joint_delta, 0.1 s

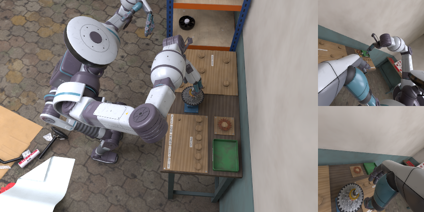R joints 161 23 -102 118 93 -104 133, 618 5 1041, 0 1 -100, 71 -71 0, 56, tips 21 20 153, 34 96 155, 9 96 155. L joints 35 54 59 141 141 -87 73, 296 269 1151, -40 -86 -31, -92 35 19, 119, tips 21 14 152, 30 -130 154, 6 -130 154. Torso joints 275. Base. Camera 604 -826 2341, -9 47 -88, 99 14 -2

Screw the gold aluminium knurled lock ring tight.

R506549517551472523423501t500500500i500500500m500500500 L500501500500500500500500t500500500i500500500m500500500 B500500500
